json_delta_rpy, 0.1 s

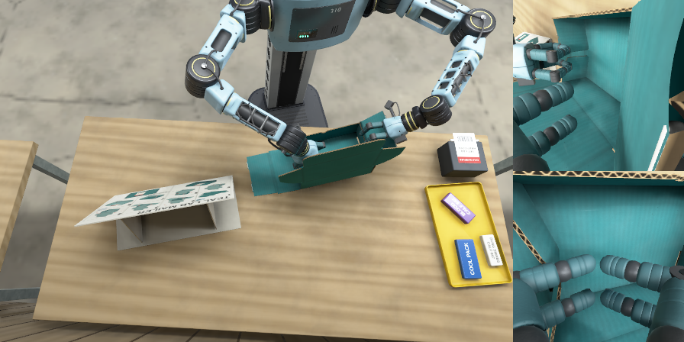R 494 -82 850, 0 45 -90, 0 90 45, 3, tips 20 -10 109, 19 9 109, -19 9 109, -19 -11 109. L 493 79 922, 1 -74 -67, -1 67 -74, 42, tips 19 29 113, 19 -29 113, -19 -29 113, -19 29 113. Base. Camera 839 -349 1857, -32 6 -95, 19 98 0

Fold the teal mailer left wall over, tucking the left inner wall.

{"right": {"position": {"x": 0.0, "y": 0.7, "z": 0.0}, "grip": 0.05}, "left": {"position": {"x": 0.6, "y": -4.5, "z": -5.8}, "rotation": {"roll": -1.4, "pitch": -0.2, "yaw": 0.0}}}
